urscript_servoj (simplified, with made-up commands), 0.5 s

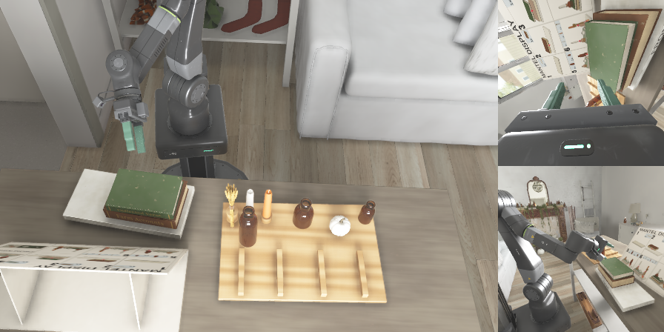R joints 45 -6 125 -104 -43 3, 426 -133 216, 86 8 -50, -50 22 -84, 63. Torso joints 519. Base. Camera 1216 51 1204, -57 9 -81, 12 99 2
servoj([0.7850, -0.0969, 2.1747, -1.8124, -0.7578, 0.0565])
rq_move(109)
set_torso([0.519])
set_base([0.000, 0.000, 0.0000])

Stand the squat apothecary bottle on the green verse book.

servoj([0.4202, -0.1782, 2.1518, -1.6170, -0.5160, 0.1815])
set_base([0.000, 0.000, 0.0001])
